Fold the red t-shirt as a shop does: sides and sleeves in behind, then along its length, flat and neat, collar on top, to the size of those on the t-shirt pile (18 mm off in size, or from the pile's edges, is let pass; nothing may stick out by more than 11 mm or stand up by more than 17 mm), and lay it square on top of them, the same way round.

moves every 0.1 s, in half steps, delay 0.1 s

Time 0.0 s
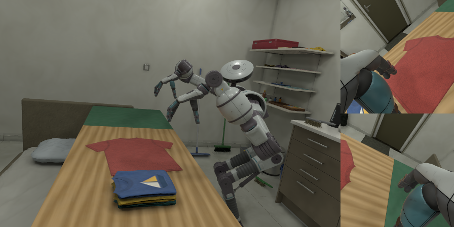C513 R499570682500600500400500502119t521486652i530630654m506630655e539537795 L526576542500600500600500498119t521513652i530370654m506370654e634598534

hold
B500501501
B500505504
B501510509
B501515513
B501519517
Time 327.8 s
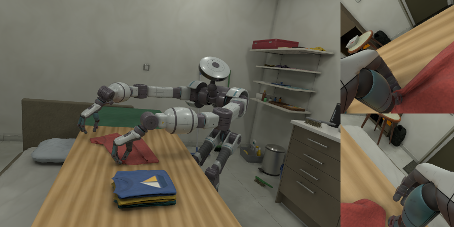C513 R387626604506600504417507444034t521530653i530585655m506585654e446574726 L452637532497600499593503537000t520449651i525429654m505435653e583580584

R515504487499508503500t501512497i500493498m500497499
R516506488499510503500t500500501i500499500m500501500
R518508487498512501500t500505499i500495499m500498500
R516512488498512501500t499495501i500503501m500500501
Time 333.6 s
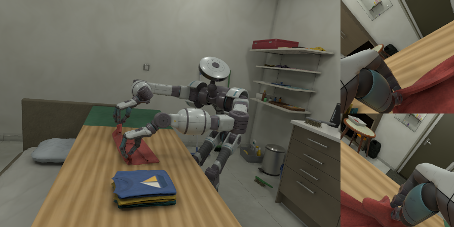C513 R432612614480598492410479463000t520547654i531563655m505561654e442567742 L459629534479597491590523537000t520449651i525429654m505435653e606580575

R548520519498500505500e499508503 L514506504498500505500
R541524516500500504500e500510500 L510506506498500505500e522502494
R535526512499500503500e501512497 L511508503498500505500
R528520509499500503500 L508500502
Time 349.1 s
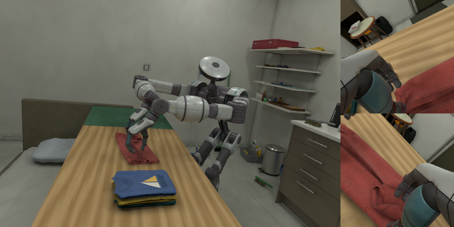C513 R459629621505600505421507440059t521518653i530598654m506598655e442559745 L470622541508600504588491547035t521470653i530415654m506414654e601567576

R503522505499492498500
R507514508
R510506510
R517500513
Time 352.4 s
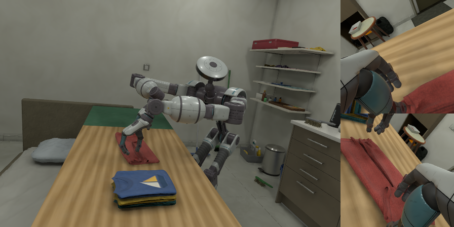C513 R468621622500600500436500423059t521518653i530598654m506598655e436557749 L463623533508600504588491547035t521470653i530415654m506414654e595567569

hold
hold
hold
hold
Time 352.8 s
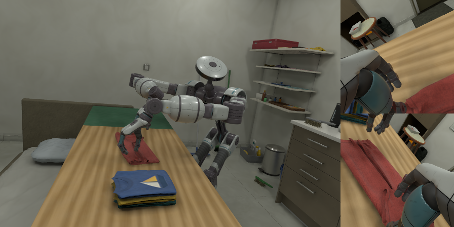C513 R468619623500600500436499423059t521518653i530598654m506598655e434557747 L463621533508600504588491547035t521469653i530415654m506414654e593566567

hold
hold
hold
hold
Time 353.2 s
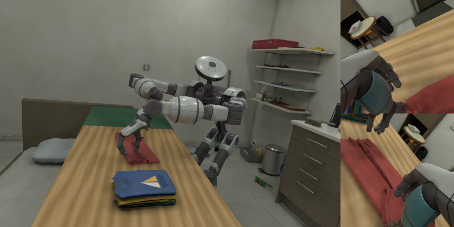C513 R468620622500600500436500423059t521518653i530598654m506598655e434557747 L463622532508600504588491547035t521469653i530415654m506414654e593567567

hold
R490500487500494500500t500503500i500499500m500498500 L505502502500494500500t500497500i500501500m500501500
R484496477500488500500t500507500i500496500m500495500 L514500504500488500500m501500500
R479494468500484500500t500510500i500492500m500492500 L522496506498484501500t501491498i500505499m500503499
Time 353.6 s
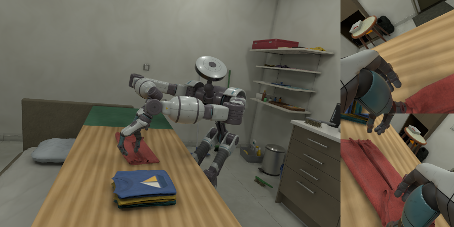C513 R467620620500600500438500422057t521519653i530597654m506597655e434557747 L463622533508600504587491549033t521468653i530415654m506415654e593566567

R475494464500482500500t500511500i500490500m500490500 L525498507498482501500t500499500i500501500m500501500
R472494458500480500500t500509500i500489500m500489500e501498486 L526500509498480501500t500498500i500501500
R472494454500478500500t500502500i500496500m500495500e501498481 L528500509500478500500t501491498i500505499m500502500
R472494451500476500500t500502500i500496500m500496500e502498476 L532500512501476502500t500502500i500500501m500502500e530486492
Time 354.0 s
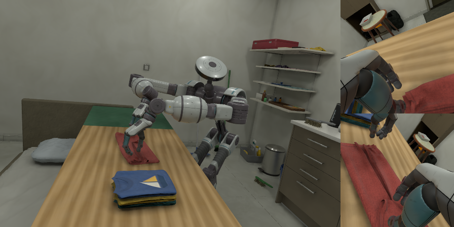C513 R462619613500600501449501414033t521531653i530585654m506584655e434557745 L468622534506600504579492560027t522464653i529418654m506416654e599565566

R475496448502476499500t500502500i500498500e502500471 L535500512499474503500i500499501
R475492440500474500500t501513497i500491498m500495498 L534494511498472501500
R482498439500472500500t500501500i500499500m500500499 L536502514498470501500
R484500435500468500500t500498501 L535504512498468501500
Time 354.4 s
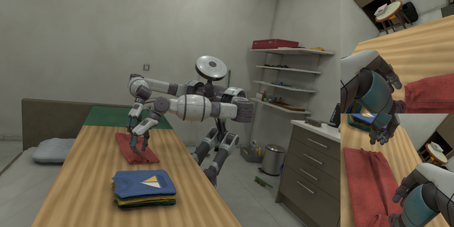C513 R457618601500600502465502406021t522538652i530579653m506580654e434557738 L475621537504600505566494574027t521466653i529418655m506418654e605562564

R489502432499468498500m500502501 L537502513498468501500
R495502431497466499500e509510447 L537500516501468502500
R495500431498466501500 L538502515500468504500
R499500429498464501500 L538502515500468504500
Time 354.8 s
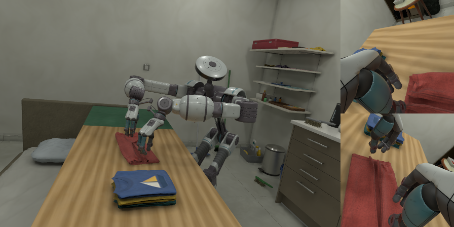C513 R455618588501600502489502401028t521534654i530582654m506582654e436559727 L482622540501600504548496588028t521466653i529418655m506418654e611561563

R498504428500464500500 L538506515499468503500
R497504426498464501500 L534508515499470503500e512498498
R497504426498464501500 L530510513499470503500e506496499
R498504428498466501500 L525510511501472502500e504496500
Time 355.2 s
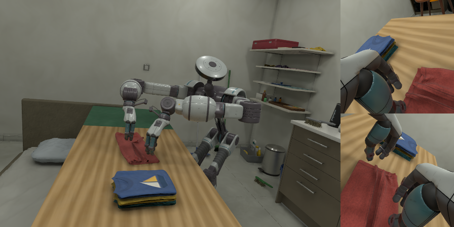C513 R455619573500600502514502401028t521534654i530582654m506582654e440564712 L490623543496600503527498596028t521466653i529418655m506418654e615561563

R500502427498468501500 L521508509501476502500
R509506426500474500500 L518514508501480502500
R519510425500478500500e548512411 L515520505499486503500
R529510426499480503500 L508528502500492500500
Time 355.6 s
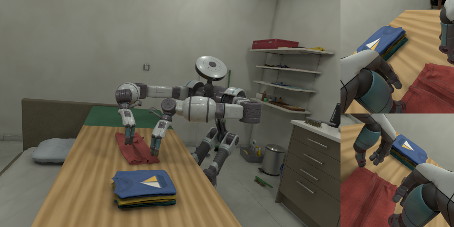C513 R456619558501600502535502406028t521534654i530582654m506582654e447569695 L494625545493600503511498599028t521466653i529418655m506418654e616562562

R532512431499482503500 L506534503
R532514438499484503500 L504524502
R528518445498486501500
R526520453498488501500
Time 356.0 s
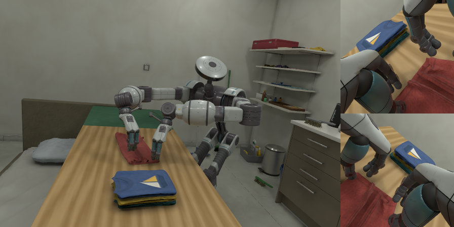C513 R462622544499600502547502412028t521534654i530582654m506582654e459571677 L495631545494600503508498600028t521466653i529418655m506418654e616565562

R521524460500492500500
R515532466
R512540472501498502500
R507530484
